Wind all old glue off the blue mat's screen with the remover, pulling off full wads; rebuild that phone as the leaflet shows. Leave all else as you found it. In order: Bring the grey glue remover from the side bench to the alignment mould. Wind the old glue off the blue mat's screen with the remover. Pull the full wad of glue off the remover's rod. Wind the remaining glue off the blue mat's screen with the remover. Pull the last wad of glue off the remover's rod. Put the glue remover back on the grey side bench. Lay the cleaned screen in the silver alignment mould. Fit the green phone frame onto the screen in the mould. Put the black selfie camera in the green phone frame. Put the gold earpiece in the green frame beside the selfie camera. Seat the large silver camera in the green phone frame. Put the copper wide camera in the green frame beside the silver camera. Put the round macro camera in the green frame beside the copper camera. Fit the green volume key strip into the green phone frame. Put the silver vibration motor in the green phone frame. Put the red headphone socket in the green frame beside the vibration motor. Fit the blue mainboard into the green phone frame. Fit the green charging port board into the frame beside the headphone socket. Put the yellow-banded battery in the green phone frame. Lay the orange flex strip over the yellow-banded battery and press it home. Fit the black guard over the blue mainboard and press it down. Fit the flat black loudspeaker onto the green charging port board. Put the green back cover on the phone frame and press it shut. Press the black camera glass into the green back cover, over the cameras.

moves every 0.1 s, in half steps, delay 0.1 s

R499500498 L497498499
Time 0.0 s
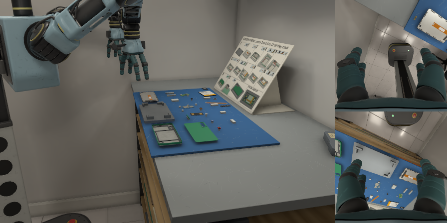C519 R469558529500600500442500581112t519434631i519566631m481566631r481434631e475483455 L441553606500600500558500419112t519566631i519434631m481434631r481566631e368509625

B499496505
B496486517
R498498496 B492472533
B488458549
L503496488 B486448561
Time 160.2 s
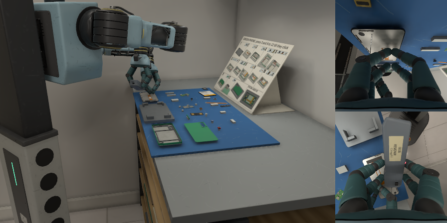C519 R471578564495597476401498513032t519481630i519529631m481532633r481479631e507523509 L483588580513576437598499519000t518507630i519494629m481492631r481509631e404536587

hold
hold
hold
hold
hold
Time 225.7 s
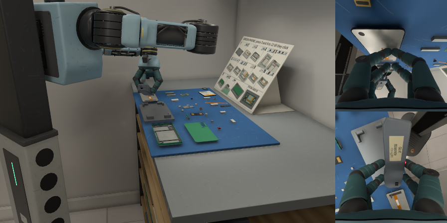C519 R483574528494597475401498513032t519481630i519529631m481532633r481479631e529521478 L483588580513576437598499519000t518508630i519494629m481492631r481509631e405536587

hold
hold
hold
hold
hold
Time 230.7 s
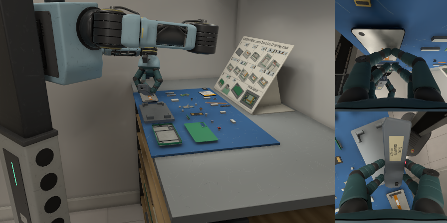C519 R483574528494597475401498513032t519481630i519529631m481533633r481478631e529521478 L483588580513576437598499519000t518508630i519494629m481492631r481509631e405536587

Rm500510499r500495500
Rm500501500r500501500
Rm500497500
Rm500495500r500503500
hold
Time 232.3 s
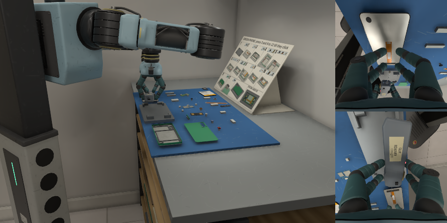C519 R486581527496600499400496494032t519481630i519529631m481541632r481474631e531523465 L481587575507592463598500519017t519517631i519484631m481484631r481516631e401532591

R508542494527480501500 L491506476544500508500
R505540496518488500500 L492508479536502505500
R504536498509494500500 L493510486527502505500
R500522500 L496508491
hold
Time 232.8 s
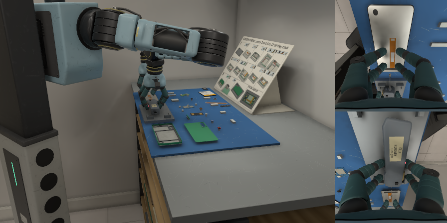C519 R488589527495599516402498481032t519481630i519529631m481541632r481474631e531525454 L480589571502600490598499518017t519517631i519484631m481483631r481516631e403528591

hold
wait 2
L497500499
L498500492
L501500479
L505500464
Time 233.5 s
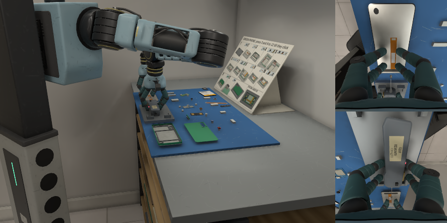C519 R488590527495599516402498481032t519481630i519530631m481541632r481474631e531526454 L480590571501600493598500518017t519517631i519484631m481483631r481516631e404528590

L509500454
L508500452
L507500455500502500500
L505500464
hold
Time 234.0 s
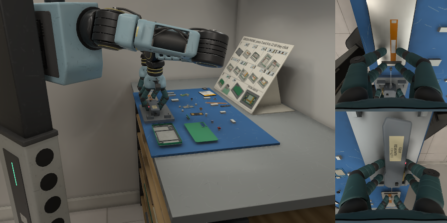C519 R488590527495599516402498481032t519481630i519530631m481541632r481474631e531526454 L481590563501600493598500518017t519517631i519484631m481483631r481516631e407529588

L500500491500500500500
hold
hold
hold
Lt500495500i500504500m500505500r500496500
hold
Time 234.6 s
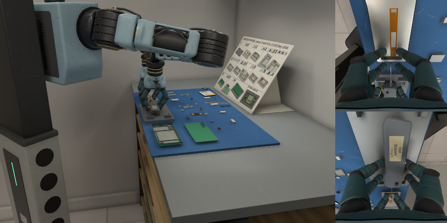C519 R488590527495599516402498481032t519481630i519530631m481541632r481474631e531526454 L482590560501600493599500517017t519517631i519484631m481483631r481516631e409529587

Lt500495500i500504500r500496500
Lt500495500i500504500m500505500r500496500
Lt500495500i500504500m500505500r500496500
Lt500495500i500504500m500505500r500496500
Lt500495500i500504500m500505500r500496500
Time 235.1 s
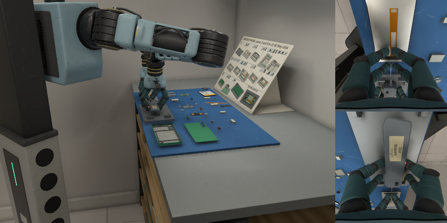C519 R488590527495599516402498481032t519481630i519530631m481541632r481474631e531526454 L482590560501600493599500517002t519508631i519490631m481491631r481510631e409529587

Li500504500m500504500r500496500
Li500505500m500499500r500496500
Lt500497499i500503499m500504498r500498499
Lt500496498i500505497m500506497r500496498
Lt500495498i500506497m500507497r500495498
L497498504m500507498
L496498511
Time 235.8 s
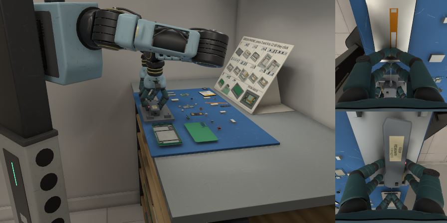C519 R488590527495599516402498481032t519481630i519530631m481541632r481474631e531526454 L482590560501600493599500517000t519505631i519492631m481493631r481507631e409529587

L495498518
L493498523i500505498
L492498526t500497498
L493498528
L491498533
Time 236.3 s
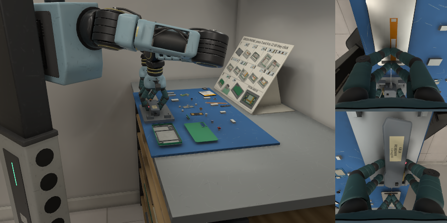C519 R488590527495599516402498481032t519481630i519530631m481541632r481474631e531526454 L481590564501600493599500517000t519505631i519492631m481494632r481507631e407529588

L492498539
L492500535t500497499i500504498m500503498r500498499
L494500525m500503498r500498498
Lm500503498r500498498
Lm500503498
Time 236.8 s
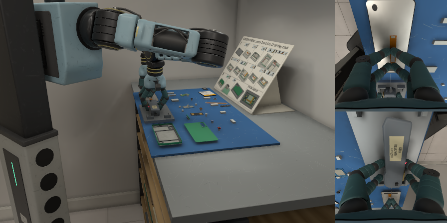C519 R488590527495599516402498481032t519481630i519530631m481541632r481474631e531526454 L480590570501600493599500517000t519505631i519492631m481495631r481507631e405528590

hold
Lt500498499
L498498501i500503498m500503499r500498499
L496486506t500509502i500493501m500492502r500508502
L495470513497498499500t500528503i500473503m500471503r500528503
L491448524495498498500t500538501i500461501m500459501r500539501
L490434531493498499500t500533498i500467499m500465499r500533499
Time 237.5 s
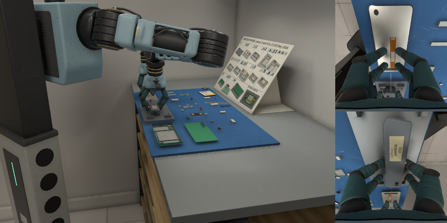C519 R488590527495599516402498481032t519481630i519530631m481541632r481474631e531526454 L480587572501600493598500518029t519523634i519478633m481479633r481523633e404527590

L490424536493498499500t500519497m500479497
L490426536491498500500m500491498
L492436530493498499500r500503499
L493452523495498498500
L493470514t500499500i500500499m500501500
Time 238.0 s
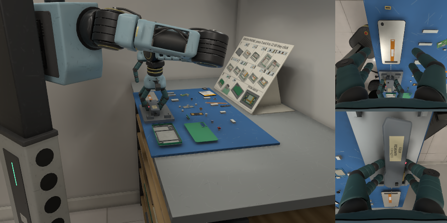C519 R488590527495599516402498481032t519481630i519530631m481541632r481474631e531526454 L478573578503599487598500519081t519549631i519452631m481451631r481548631e401522593

Lm500501500
hold
hold
hold
Li500500501
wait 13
R497508499t500506498i500490498
Rt500499500i500499500
Rt500498500i500502500m500502500r500498500
Rt500496500i500504500m500505500r500495500
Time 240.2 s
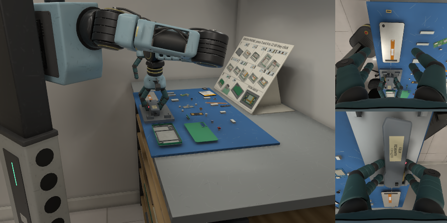C519 R488590527495599516402498481034t519480630i519530631m481541632r481474631e531526454 L478571579503599487598500520080t519548631i519452631m481452631r481549631e400521594

Rt500483501i500511500m500512500r500487500
Rt500476501i500515500m500511499r500487500
Rt499474501i500516500m500506499
Rt499477500m500499499
Rt499483499i500499500m500494499
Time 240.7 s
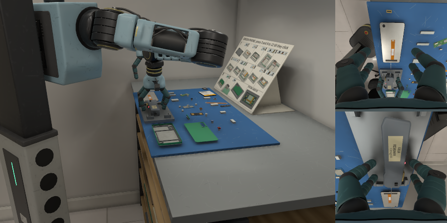C519 R488590527496599516402499481069t519460630i519545631m481552632r481461631e531526454 L478571580503599487598499520080t519548631i519452631m481452631r481549631e400521594

Rt500490500i500495501m500492500
Rt500504502i500494501m500493500
Rt500508502
Rm500496499
Ri500495500
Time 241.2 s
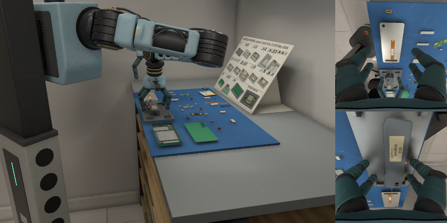C519 R488590527496599516402499481080t518450631i519545631m481543631r481460631e531526454 L478571580503599487598500520080t519548631i519452631m481452631r481549631e400521594

Rm500498500
Rt501503500i500498500m500498500r500501499
Rt501516500i500478498m500478497r500521496
Rt500530497i500459491m500460489r500539489
Rt500536494i500451484m500455482r500545482
Rt500525495i500471490m500469488r500531488
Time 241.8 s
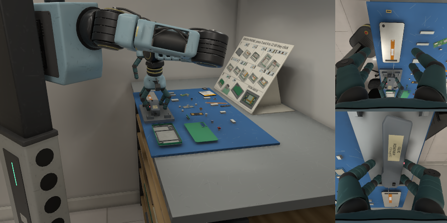C519 R489590527496599516402500481038t518468630i519523629m481524629r481473630e531526454 L478571580503599487598500520080t519548631i519452631m481452631r481549631e400521594

Rt500485502i500521502m500520502r500485501
Rt500482503i500525502m500523502r500483502
Rt500479502i500527501m500525501r500481501
Rt501483501i500521500m500510500r500492500 L500500500
Rt501487500i500503500m500499500r500500499
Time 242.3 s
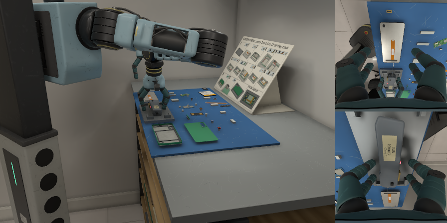C519 R488590527496599516402500481069t518459631i519545631m481545631r481457631e531526454 L478571580503599487598499520080t519548631i519452631m481452631r481549631e400521594

Ri500494500m500495500r500503500
R502498499t500496500i500492500r500503500
R502482499t500498500i500494500
R502460499t500501500i500495500
R497436499t500506500i500498500
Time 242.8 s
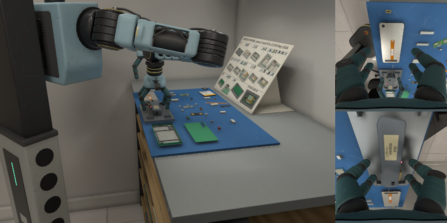C519 R488589527496599516402499481075t519451631i519542631m481541631r481459631e531526454 L478571580503599487598500520080t519548631i519452631m481452631r481549631e400521594

R495422498t500507500
R495412498t500506500e505464502
R497416499e503462507
R499430498
R497450499
